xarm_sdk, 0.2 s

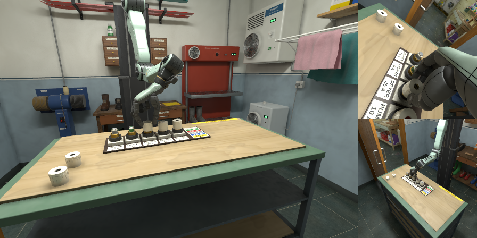R 535 -28 97, 0 0 -100, -15 -99 0, 34, tips 19 28 149, 31 81 150, 8 82 150, -13 52 67. Base. Camera 1236 -121 300, -91 31 -27, 32 95 -2
arm.set_servo_cartesian([535.3, -28.4, 97.5, -179.8, 0.0, -8.6])
arm.set_gripper_position(251)
arm.move_thumb(19.3, 28.4, 148.7)
arm.move_index(30.7, 80.9, 149.8)
arm.move_middle(7.9, 82.1, 150.2)
arm.move_ring(-13.4, 51.7, 67.2)
base.move(0.0, 0.0, 0.0)

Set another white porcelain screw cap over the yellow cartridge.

arm.set_servo_cartesian([535.9, -28.2, 97.4, -179.8, 0.0, -6.8])
arm.set_gripper_position(257)
arm.move_thumb(18.9, 28.0, 148.7)
arm.move_index(30.8, 81.2, 149.8)
arm.move_middle(7.0, 81.9, 150.2)
arm.move_ring(-13.4, 51.7, 67.3)
base.move(-0.1, 0.0, 0.0)
